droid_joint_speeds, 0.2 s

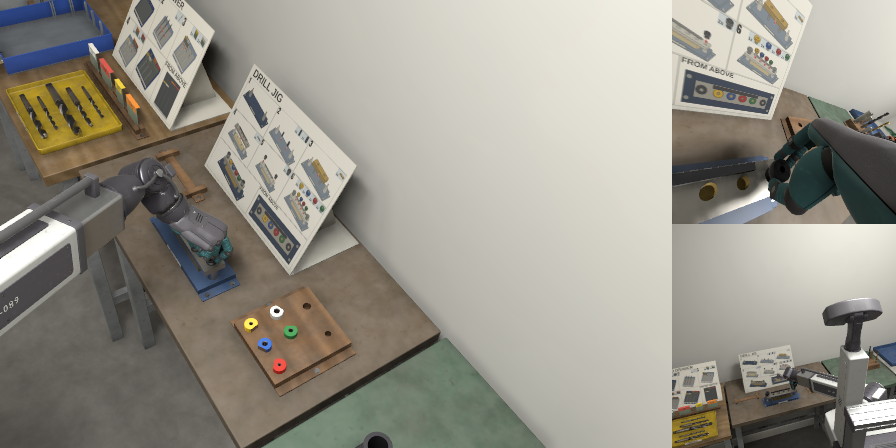R joints -40 79 85 -37 -71 84, 574 311 94, 0 1 -100, 83 -56 -1, 22, tips 15 29 122, 25 66 123, 5 66 122, -8 28 65, -17 31 57. Torso joints 704. Base. Camera 361 -523 1093, 36 59 -72, 89 -44 9

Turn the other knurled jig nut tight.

[-0.03, 0.07, 0.239, 0.23, -1.37, 1.75, 0.92, 0.000, 0.000, 0.000, 0.000, 0.000, 0.000, 0.000, 0.000, 0.000, 0.000, 0.000, 0.000, 0.000, 0.000, 0.000, 0.000, 0.000, 0.000, 0.00]
